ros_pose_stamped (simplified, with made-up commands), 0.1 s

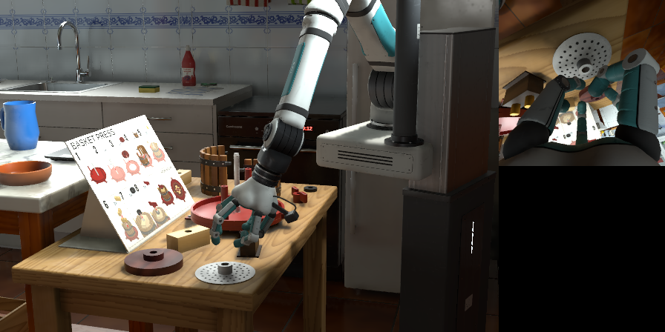R 162 530 71, 34 25 -91, 73 54 42, 54, tips 0 -4 143, 26 -8 108, 30 41 146, -30 41 146, -25 -9 108. Base. Camera -782 1650 578, 61 -76 -23, -78 -62 -2
pose: {position: {x: 0.1623, y: 0.5296, z: 0.0706}, orientation: {x: 0.437, y: 0.873, z: 0.190, w: 0.098}}
gripper: {position: 0.0539}
thumb: {thumb_x: 0.0000, thumb_y: -0.0035, thumb_z: 0.1431}
index: {index_x: 0.0257, index_y: -0.0082, index_z: 0.1084}
middle: {middle_x: 0.0298, middle_y: 0.0411, middle_z: 0.1461}
ring: {ring_x: -0.0296, ring_y: 0.0409, ring_z: 0.1464}
little: {little_x: -0.0255, little_y: -0.0086, little_z: 0.1084}
base: {forward: 0.0000, left: 0.0000, turn_left: 0.000}

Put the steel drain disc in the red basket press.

pose: {position: {x: 0.1578, y: 0.5376, z: 0.0668}, orientation: {x: 0.437, y: 0.873, z: 0.192, w: 0.096}}
thumb: {thumb_x: 0.0000, thumb_y: -0.0036, thumb_z: 0.1431}
index: {index_x: 0.0258, index_y: -0.0082, index_z: 0.1083}
middle: {middle_x: 0.0297, middle_y: 0.0413, middle_z: 0.1463}
ring: {ring_x: -0.0297, ring_y: 0.0412, ring_z: 0.1464}
little: {little_x: -0.0256, little_y: -0.0087, little_z: 0.1083}
